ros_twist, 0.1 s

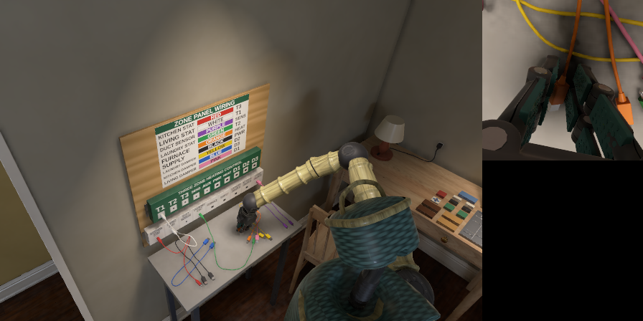R 761 15 27, 23 4 -97, -95 -20 -23, 20. Camera -235 454 1332, 72 -29 -63, -34 -94 5

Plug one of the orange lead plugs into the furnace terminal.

twist: {linear: {x: 0.033, y: 0.006, z: -0.018}, angular: {x: -0.01, y: 0.68, z: 0.04}}
gripper: {position: 0.019}
